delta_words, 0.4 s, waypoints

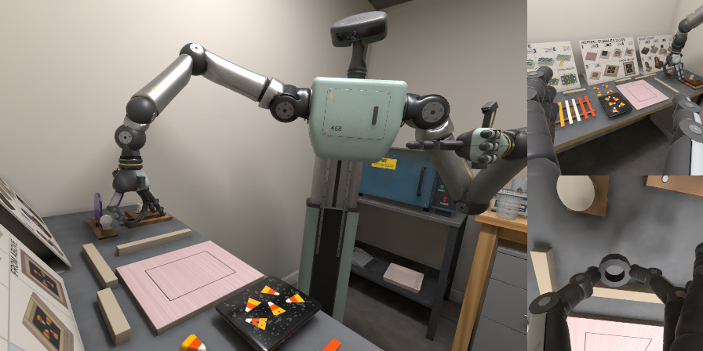R -363 271 676, 0 100 -1, 52 1 86, 29, tips 0 -25 144, 23 89 140, 0 22 146, -23 89 140. L 388 -8 520, -94 7 -32, -32 5 95, 126, tips 0 76 145, 23 -74 147, 0 -74 147, -23 -74 147. Base. Camera 338, 1 17 99, 100 -8 0

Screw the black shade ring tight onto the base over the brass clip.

R left 7 up 37 away 47 ccw 27 close 14t500516495i500498502m500476491r500497502 L right 1 tipaway 0 B500500500
